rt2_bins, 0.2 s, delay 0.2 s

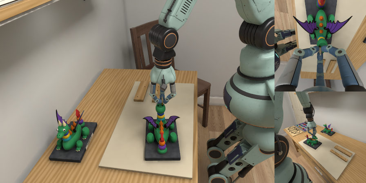R 336 214 177, 4 -3 -100, 93 -37 5, 8, tips 0 -12 146, 11 5 146, -10 5 145. Base. Camera 243 934 684, 22 -81 -54, -98 -20 -8

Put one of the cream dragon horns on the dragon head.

0 128 128 125 128 128 128 255 128 128 128 128 128 128 128 128 128 128 128 128
